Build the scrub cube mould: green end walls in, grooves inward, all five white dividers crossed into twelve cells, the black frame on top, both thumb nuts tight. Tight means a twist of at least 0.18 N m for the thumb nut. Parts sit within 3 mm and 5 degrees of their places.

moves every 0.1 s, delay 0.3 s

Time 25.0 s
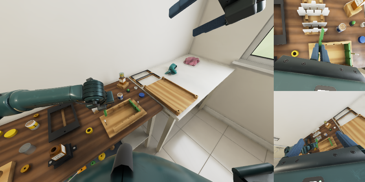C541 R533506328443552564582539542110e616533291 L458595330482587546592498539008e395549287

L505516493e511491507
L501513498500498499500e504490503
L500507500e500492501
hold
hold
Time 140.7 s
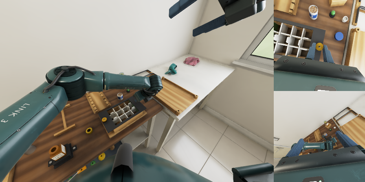C541 R533506328443552564582539542110e615533291 L504605349470587539579499561025e451539305

hold
hold
L500502500
L500504500
L500504500
L500504500500500500515
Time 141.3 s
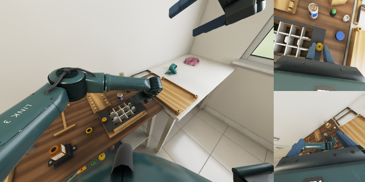C541 R533506328443552564582539542110e616533291 L504606349470587539579499561025e451540305

hold
hold
hold
L500499500499500499500
L500500500494500495500
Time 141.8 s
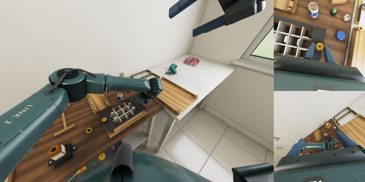C541 R533506328443552564582539542110e616533291 L504608349470587539579499561035e451541305

L500501500489500491500
L499501500486500489500
L500501500485501488500
L501501500485500488500
L501501499485500488500
